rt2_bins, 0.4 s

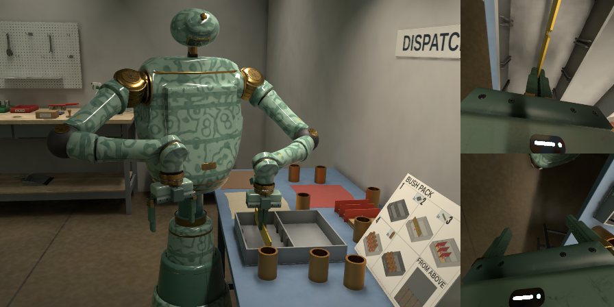R 352 -239 156, 0 0 -100, 0 100 0, 110. L 342 93 66, -1 0 -100, 45 89 -1, 2. Base. Camera 1352 -695 634, -81 53 -24, 54 84 1

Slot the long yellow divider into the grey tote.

0 128 128 128 128 128 128 0 128 128 120 128 128 128 255 128 128 128
